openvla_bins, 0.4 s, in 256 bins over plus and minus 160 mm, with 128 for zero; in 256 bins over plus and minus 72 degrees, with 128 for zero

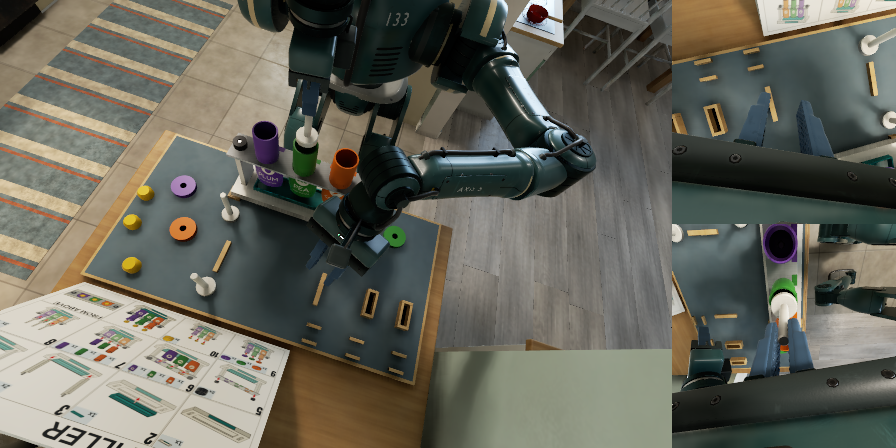R -37 -177 442, -15 39 91, 11 -91 40, 10. L -23 76 506, -42 63 65, -73 -66 17, 30. Base. Camera 1416, 14 -39 -91

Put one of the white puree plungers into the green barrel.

126 132 136 128 128 128 0 128 128 128 128 128 128 70 128 128 128
